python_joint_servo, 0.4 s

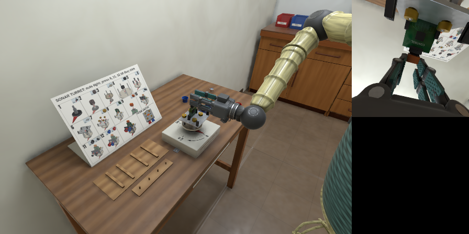R joints 84 33 53 126 -34 84 -62, 672 12 218, 94 35 0, -35 94 0, 27. Torso joints 839. Base. Camera 137 490 648, 66 -46 -59, -58 -82 0
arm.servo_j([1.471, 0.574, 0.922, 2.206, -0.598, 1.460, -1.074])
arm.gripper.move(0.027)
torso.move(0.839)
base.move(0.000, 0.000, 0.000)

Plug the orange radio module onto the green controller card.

arm.servo_j([1.462, 0.569, 0.915, 2.195, -0.605, 1.458, -1.066])
arm.gripper.move(0.000)
